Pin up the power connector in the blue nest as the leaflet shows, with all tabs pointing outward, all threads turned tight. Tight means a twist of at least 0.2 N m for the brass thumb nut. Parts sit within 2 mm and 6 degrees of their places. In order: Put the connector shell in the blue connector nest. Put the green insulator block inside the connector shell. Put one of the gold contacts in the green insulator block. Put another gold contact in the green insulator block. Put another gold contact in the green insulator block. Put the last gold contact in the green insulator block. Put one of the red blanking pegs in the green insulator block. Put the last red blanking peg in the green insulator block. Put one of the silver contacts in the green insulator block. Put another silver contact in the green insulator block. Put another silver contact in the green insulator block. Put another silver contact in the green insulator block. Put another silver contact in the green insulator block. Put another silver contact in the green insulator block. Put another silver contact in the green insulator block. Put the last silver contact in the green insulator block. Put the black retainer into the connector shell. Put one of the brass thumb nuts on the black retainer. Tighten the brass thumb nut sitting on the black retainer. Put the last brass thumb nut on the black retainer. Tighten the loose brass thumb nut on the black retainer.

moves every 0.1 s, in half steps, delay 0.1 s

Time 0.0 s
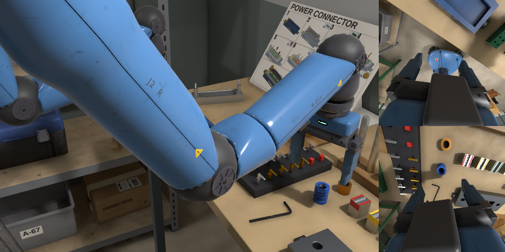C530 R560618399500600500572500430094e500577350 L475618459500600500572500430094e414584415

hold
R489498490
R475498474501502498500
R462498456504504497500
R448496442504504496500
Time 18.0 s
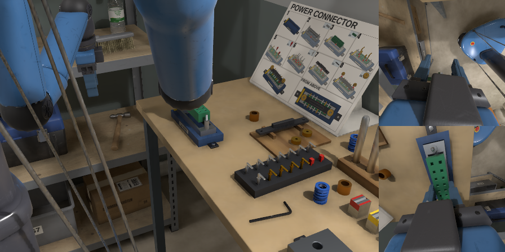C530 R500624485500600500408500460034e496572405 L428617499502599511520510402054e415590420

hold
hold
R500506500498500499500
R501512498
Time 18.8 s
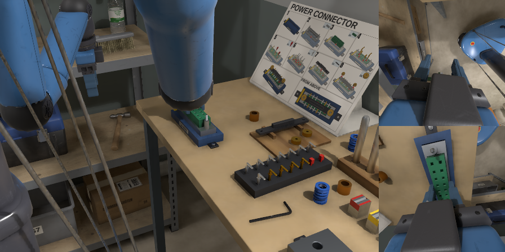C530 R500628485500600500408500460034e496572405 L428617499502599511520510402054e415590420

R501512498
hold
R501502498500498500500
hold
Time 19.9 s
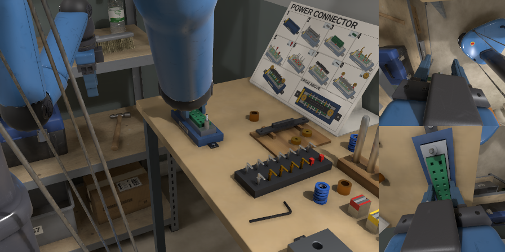C530 R500631484500600500409500459042e496572405 L428617499502599511520510402054e415590420

R498496499
R498480499
R501462498
R505446489
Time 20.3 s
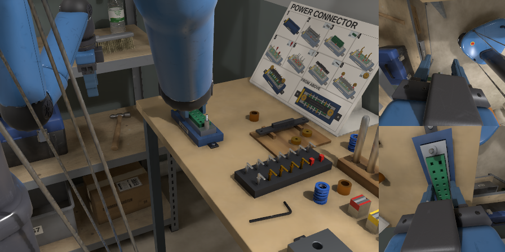C530 R500629484500600500409500459042e496572405 L428617499502599511520510402054e415590420

R513442475500500500472
R529458447
R544478422
R552492407499498502500
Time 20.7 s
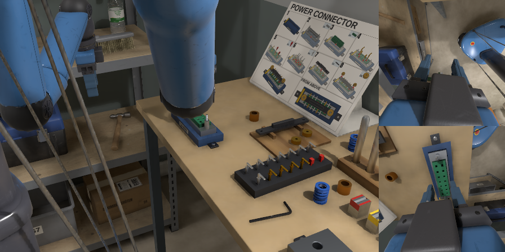C530 R503618479500600500409500459042e497576400 L428617499502599510520510402054e415590420

R552498405500498500500
R551502405503498499500
R551502405505498498500
R551502405506498496500
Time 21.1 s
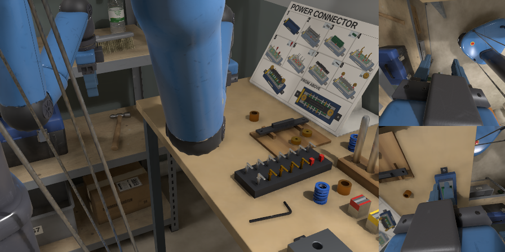C530 R515617458500600502409501458014e500584383 L428617499502599511520510402054e415590420

R551500405505500494500
R550500406504500496500
R550502406502498496500
R550502406500498496500
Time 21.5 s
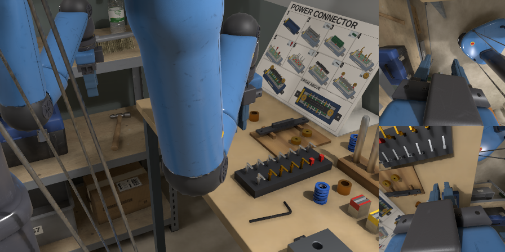C530 R526617438502600507410505457014e498589364 L428617499502599510520510402054e415590420

R551502409
R549506413
R544514422496500500500
R530530450493498505500
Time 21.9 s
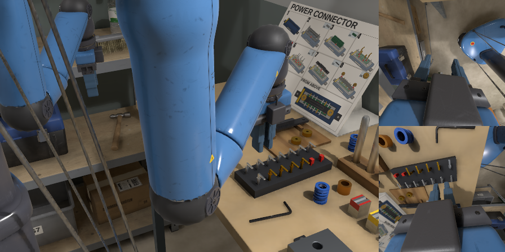C530 R537618418504600508410507456014e494590352 L428617499502599511520510402054e415590420

R515542479495498511500
R507530495495500509500
hold
hold
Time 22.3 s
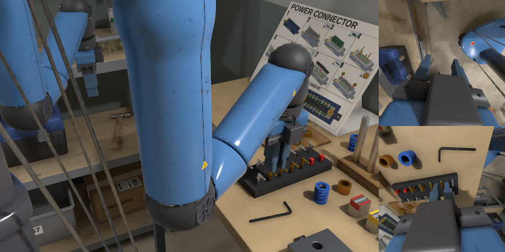C530 R542625411498600504410500456014e493590351 L428617499502599511520510402054e415590420

hold
R500512500501498498500
R500522500
R501524498502498501500
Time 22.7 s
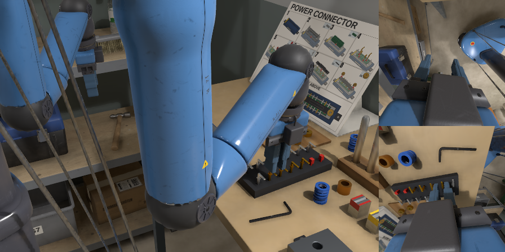C530 R542626411498600504411500455014e493590351 L428617499502599511520510402054e415590420

R500520500502498501492
R500512500
hold
hold
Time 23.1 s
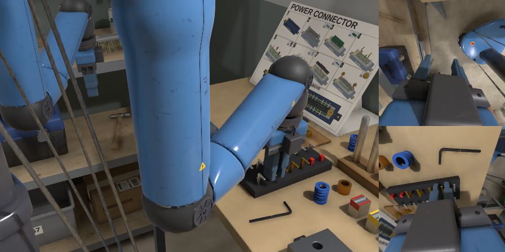C530 R542630411498600505411500454014e492590350 L428617499502599511520510402054e415590420

hold
hold
R500496500
R500482500
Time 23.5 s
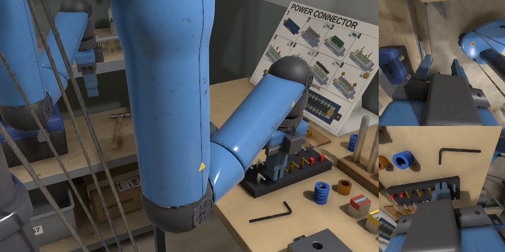C530 R542630411498600505411500454004e492590350 L428617499502599511520510402054e415590420

R501464498501500498500
R499442497505500491500
R496428500508498484500
R482430522512486481500
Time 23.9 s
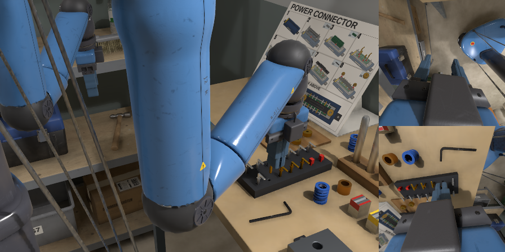C530 R542620411502600508411506454004e492590350 L428617499502599511520510402054e415590420

R470442550513472484500
R463468573507460490500
R459490589500454496500
R458500595496454498500
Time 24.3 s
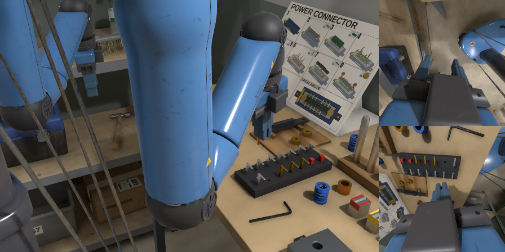C530 R535610423510598516426518435004e493590351 L428617499502599511520510403054e415590420

R459500594496452500500
R457500593496452500500
R457500595494452499500
R457500595494452499500
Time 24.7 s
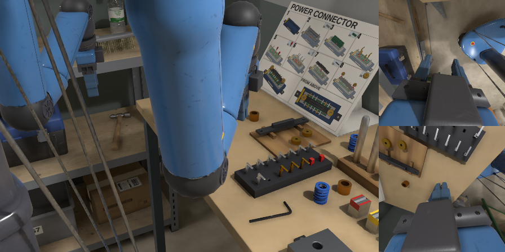C530 R525610444505599515454515413004e498589366 L428617499502599511520510402054e415590420

R458498595491452500500
R458500595488452501500
R457500597486452502500
R457500597486452502500
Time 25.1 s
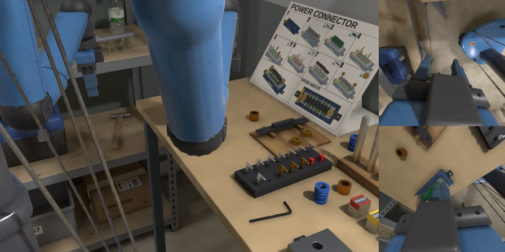C530 R515610465502600507489507401004e500583385 L428617499502599511520510403054e415590420

R457498597488452501500
R457498595493452501500
R458500587499454502500
R467512569502464501500
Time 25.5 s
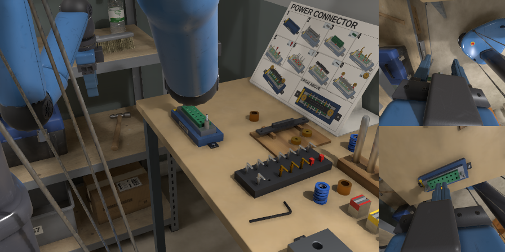C530 R505610486500600499525499403004e499571407 L428617499502599511520510402054e415590420

R478524547502476501500
R490534524502488501500
R498538508
R502526501
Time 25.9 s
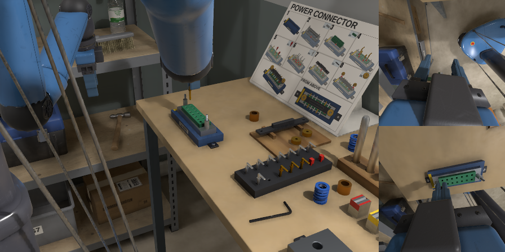C530 R501616495500600499540499408004e497563415 L428617499502599511520510402054e415590420

hold
hold
hold
R503506499500498500500
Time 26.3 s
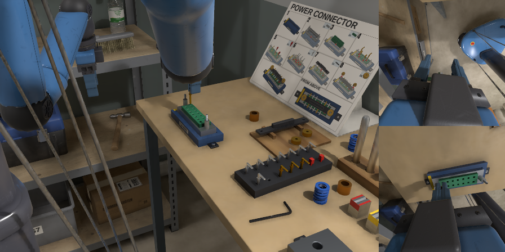C530 R501618495500600500540500408004e497563415 L428617499502599511520510402054e415590420

R503512499500496500500
R502514501
R500514500
R500520500
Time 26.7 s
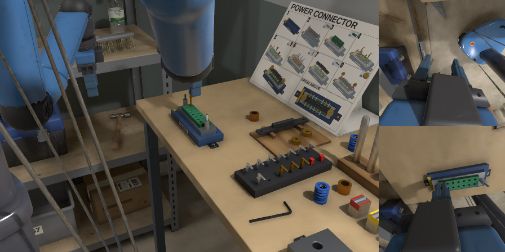C530 R501621495500600500542500409004e497564415 L428617499502599511520510402054e415590420

R500526500
R500526500
R500524500
R501514498
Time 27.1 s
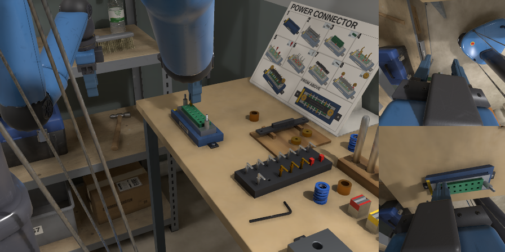C530 R501626495500600500541500409004e497563415 L428617499502599511520510402054e415590420

hold
hold
hold
R498500499499500502504
hold
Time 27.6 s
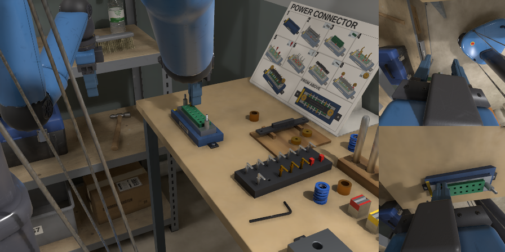C530 R501627495499600500541500409004e497563415 L428617499502599511520510402054e415590420

R500490500
R500474500
R506460492501506498500
R514456476501514498500
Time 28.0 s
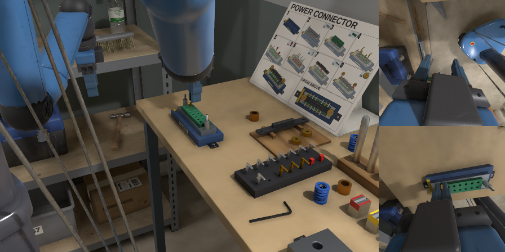C530 R501624495499600500541500409006e497563415 L428617499502599510520510402054e415590420

R526464453501524498508
R540482430500536500500
R547496416499544502500
R550500411498548499500
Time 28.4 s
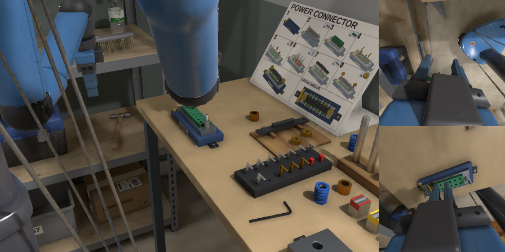C530 R508617483500600501520501402014e499571406 L428617499502599510520510402054e415590420

R550500411498548499500
R549500413499548502500
R550502411500548500500
R550502411503548499500
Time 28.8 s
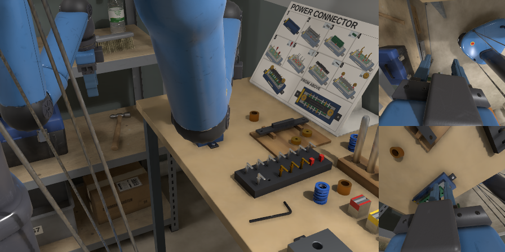C530 R520617464499600501484501401014e502581391 L428617499502599510520510402054e415590420

R550500411505548498500
R550500411505548498500
R548500410505548498500
R548502410505548498500
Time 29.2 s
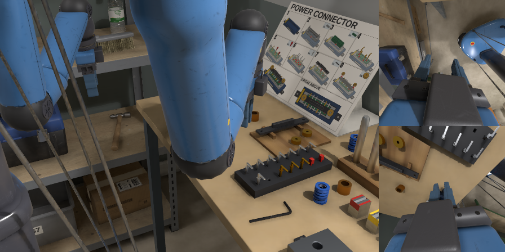C530 R531617444501600505449505414014e502587374 L428617499502599510520510402054e415590420

R549502413503548499500
R549500413501548498500
R547504416500546500500
R544510422498542504500
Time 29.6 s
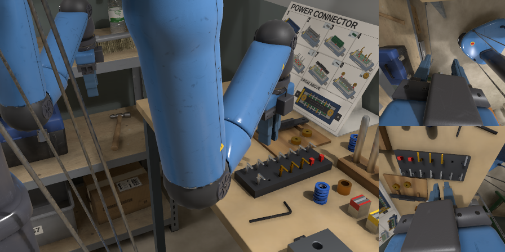C530 R542617425504600507422508438014e499590360 L428617499502599511520510402054e415590420

R536522442496532507500
R522538471496518512500
R509536491497508510500
R503516499
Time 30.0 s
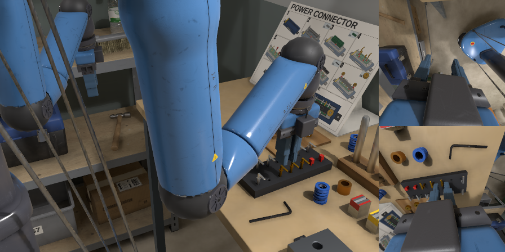C530 R548624414498600505411501455014e498590356 L428617499502599511520510402054e415590420

R500504500
hold
hold
R500510500
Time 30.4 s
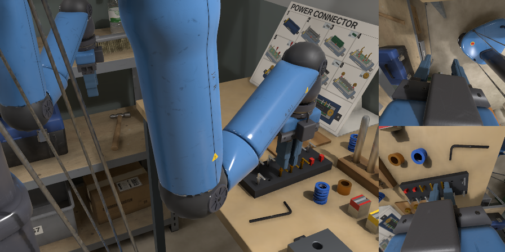C530 R548625414498600505410500456014e498590356 L428617499502599511520510402054e415590420

R500522500
R500524500500502500500
R499520502500502500492
R499512502
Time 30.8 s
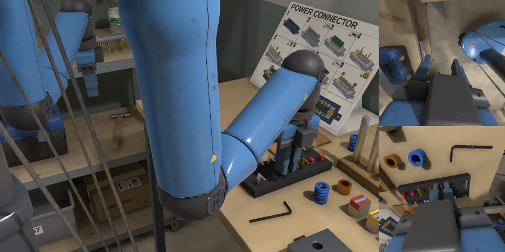C530 R548629414498600504410500456014e497590355 L428617499502599511520510402054e415590420

hold
hold
hold
hold
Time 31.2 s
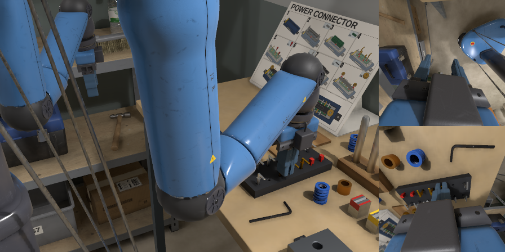C530 R548630415498600505410500456004e497590355 L428617499502599511520510402054e415590420

R500496500
R501480498
R501462498
R499440497505498491500
R493426501511496483500
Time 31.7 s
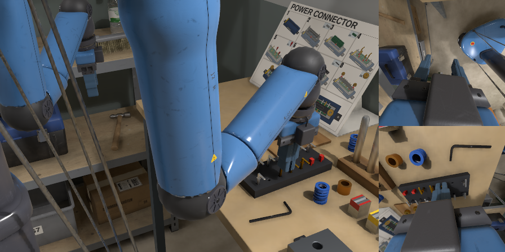C530 R548626414498600505410500457004e497590355 L428617499502599511520510402054e415590420

R477430524512480481500
R462444553509460482500
R454470573504446488500
R449490586498440495500
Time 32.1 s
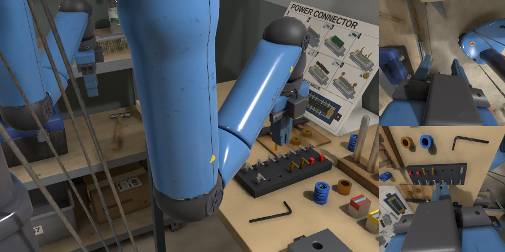C530 R544611420510599513419516443004e496590355 L428617499502599511520510403054e415590420

R447500592495438497500
R447502592495436497500
R448500590495436497500
R446498589495438497500
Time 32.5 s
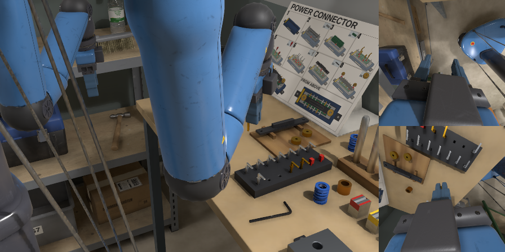C530 R532610439507599514455516412004e499589365 L428617499502599511520510402054e415590420

R445500591492438498500
R446500594489436499500
R446500594487436500500
R448502590486440502500
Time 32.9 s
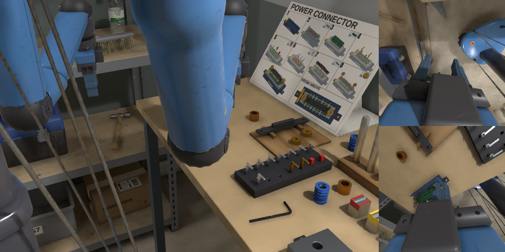C530 R520610459503599510501510401004e501584382 L428617499502599511520510403054e415590420

R458510573487450503500
R471520553490464502500
R484532528495480502500
R494536508
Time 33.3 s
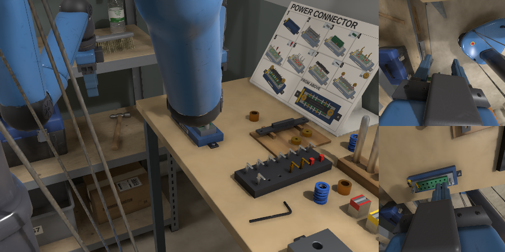C530 R510613475500600500538500407004e500576399 L428617499502599510520510402054e415590420

R500526500
hold
hold
hold
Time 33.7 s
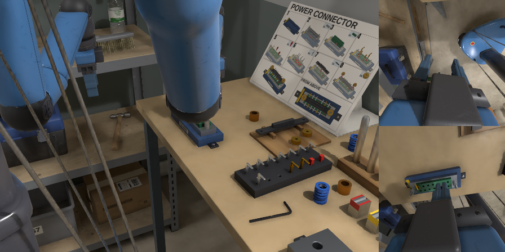C530 R509618477500600499541500409004e499576399 L428617499502599511520510402054e415590420

R501506498501500498500
R501512498
R498514499501498498500
R500516500
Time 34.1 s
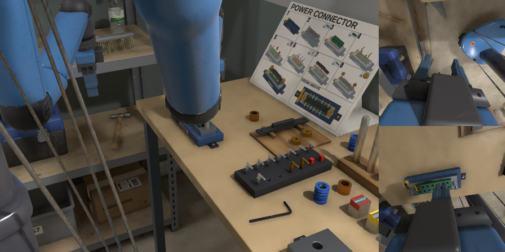C530 R509619476501600500541500409004e499576399 L428617499502599510520510402054e415590420

R500520500
R500524500500502500500
R500528500
R500526500
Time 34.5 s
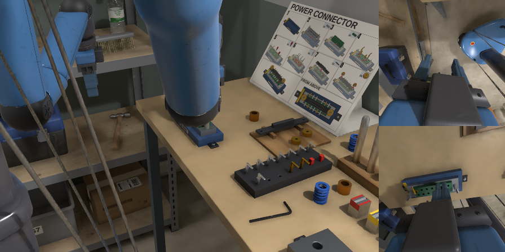C530 R509624476501600500541499409004e499577398 L428617499502599511520510402054e415590420

R500514500
R500504500
hold
hold
